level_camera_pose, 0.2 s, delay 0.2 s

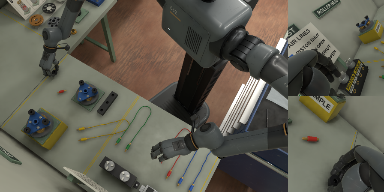R -508 1140 646, 0 100 0, -52 0 -86, 20, tips 17 29 123, 25 66 125, 6 65 124, -13 41 58. L 57 953 167, -34 93 -16, 90 37 22, 36, tips 17 -21 124, 26 -73 125, 6 -73 125, -13 -40 67. Camera 2023, -1 92 40, 100 1 0
R373785411500600500448500414020t500500500i500500500m500500500r500500500 L514738292466593484590537522036t500500500i500500500m500500500r500500500

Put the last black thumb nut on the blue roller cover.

R374775410500600500451500413005t502517495i499490497m500492497r500501499 L514738292466593484590537522035
